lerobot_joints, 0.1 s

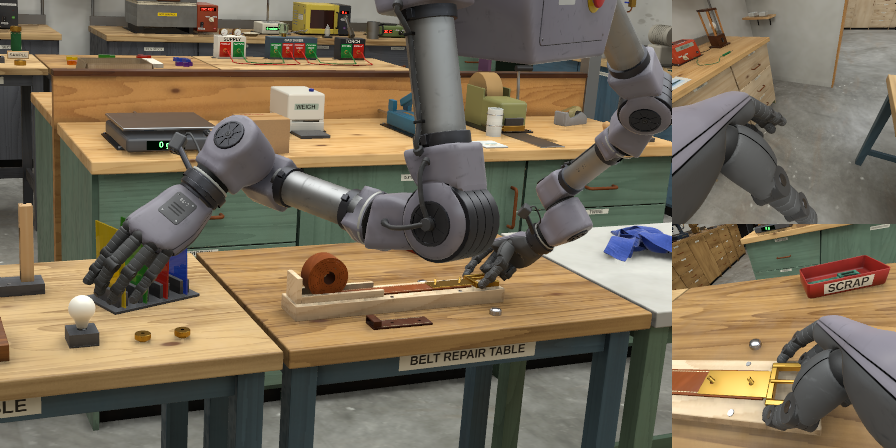R joints -24 42 65 136 -21 -39, 278 -494 41, 37 58 -73, 77 -63 -11, 34, tips 14 13 124, 23 79 125, 5 45 63, -12 43 56, -27 36 54. L joints -23 6 119 -38 -80 115, 328 412 248, 48 9 -87, 17 -98 0, 96, tips 15 12 123, 26 -105 124, 5 -106 125, -16 -106 122, -40 -102 103. Torso joints 723. Base. Camera -664 1326 682, 56 -79 -26, -80 -59 6
{"right_j1.pos": -24.2, "right_j2.pos": 41.6, "right_j3.pos": 65.3, "right_j4.pos": 136.4, "right_j5.pos": -21.0, "right_j6.pos": -38.6, "right_grip.pos": 36, "right_thumb_x.pos": 14.0, "right_thumb_y.pos": 12.7, "right_thumb_z.pos": 124.4, "right_index_x.pos": 23.4, "right_index_y.pos": 79.4, "right_index_z.pos": 125.5, "right_middle_x.pos": 5.0, "right_middle_y.pos": 44.7, "right_middle_z.pos": 63.1, "right_ring_x.pos": -11.7, "right_ring_y.pos": 42.5, "right_ring_z.pos": 55.8, "right_little_x.pos": -26.9, "right_little_y.pos": 36.4, "right_little_z.pos": 54.3, "left_j1.pos": -23.4, "left_j2.pos": 5.6, "left_j3.pos": 118.9, "left_j4.pos": -38.1, "left_j5.pos": -79.6, "left_j6.pos": 114.6, "left_grip.pos": 100, "left_thumb_x.pos": 15.0, "left_thumb_y.pos": 12.0, "left_thumb_z.pos": 123.1, "left_index_x.pos": 25.9, "left_index_y.pos": -105.4, "left_index_z.pos": 124.4, "left_middle_x.pos": 5.0, "left_middle_y.pos": -106.2, "left_middle_z.pos": 125.3, "left_ring_x.pos": -16.1, "left_ring_y.pos": -106.4, "left_ring_z.pos": 121.7, "left_little_x.pos": -39.7, "left_little_y.pos": -102.0, "left_little_z.pos": 103.2, "t1.pos": 722.6, "forward.pos": 0.0, "left.pos": 0.0, "turn_left.pos": 0.0}

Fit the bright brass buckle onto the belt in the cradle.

{"right_j1.pos": -24.1, "right_j2.pos": 41.7, "right_j3.pos": 65.3, "right_j4.pos": 136.3, "right_j5.pos": -21.0, "right_j6.pos": -38.5, "right_grip.pos": 44, "right_thumb_x.pos": 14.9, "right_thumb_y.pos": 5.7, "right_thumb_z.pos": 124.4, "right_index_x.pos": 24.4, "right_index_y.pos": 86.4, "right_index_z.pos": 125.5, "right_middle_x.pos": 5.0, "right_middle_y.pos": 43.7, "right_middle_z.pos": 66.1, "right_ring_x.pos": -11.7, "right_ring_y.pos": 41.5, "right_ring_z.pos": 58.8, "right_little_x.pos": -26.9, "right_little_y.pos": 36.4, "right_little_z.pos": 56.3, "left_j1.pos": -23.4, "left_j2.pos": 5.6, "left_j3.pos": 118.9, "left_j4.pos": -38.1, "left_j5.pos": -79.6, "left_j6.pos": 114.6, "left_grip.pos": 100, "left_thumb_x.pos": 15.0, "left_thumb_y.pos": 11.9, "left_thumb_z.pos": 123.1, "left_index_x.pos": 25.9, "left_index_y.pos": -105.4, "left_index_z.pos": 124.4, "left_middle_x.pos": 5.0, "left_middle_y.pos": -106.2, "left_middle_z.pos": 125.3, "left_ring_x.pos": -16.1, "left_ring_y.pos": -106.4, "left_ring_z.pos": 121.7, "left_little_x.pos": -39.7, "left_little_y.pos": -102.0, "left_little_z.pos": 103.2, "t1.pos": 722.7, "forward.pos": 0.0, "left.pos": 0.0, "turn_left.pos": 0.0}
